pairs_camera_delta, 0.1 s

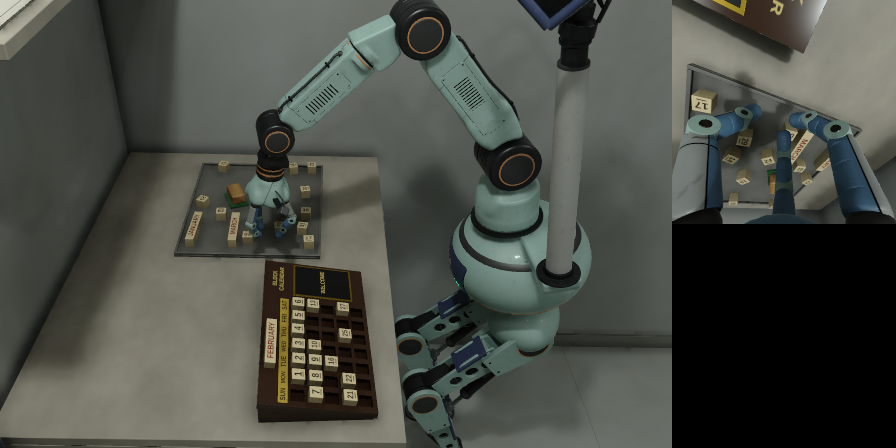R -165 12 1437, -17 78 60, -98 -18 -4, 30, tips 0 -38 147, 13 8 147, -13 8 147. Base. Camera 960, 2 -80 -60

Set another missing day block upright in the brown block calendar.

position x=-20 y=-33 z=+46 rotation rx=-2.0 ry=+12.0 rz=+9.0 grip=+1 thumb thumb_x=+0 thumb_y=+0 thumb_z=+0 index index_x=+0 index_y=+0 index_z=+0 middle middle_x=+0 middle_y=+0 middle_z=+0 | base forward=+0 left=+0 turn_left=+0.0
